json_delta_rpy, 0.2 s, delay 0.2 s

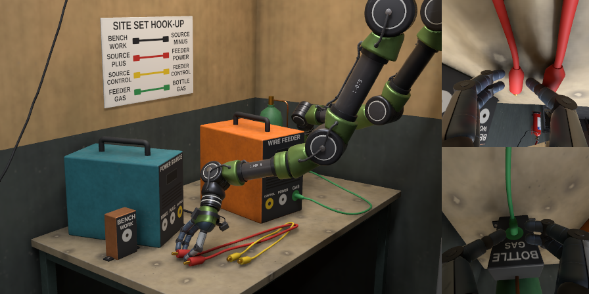R 652 -355 87, 21 3 -98, -2 100 3, 27, tips 0 -23 130, 12 22 130, -12 22 130. L 549 472 21, 35 37 -86, -84 53 -12, 34, tips 0 26 145, 12 -25 147, -12 -25 147. Base. Camera -479 1659 712, 59 -77 -24, -80 -60 0

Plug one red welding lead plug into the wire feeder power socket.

{"left": {"position": {"x": -0.6, "y": 0.8, "z": -2.1}, "grip": 0.19, "thumb": {"thumb_x": 0.0, "thumb_y": -1.4, "thumb_z": 0.4}}}
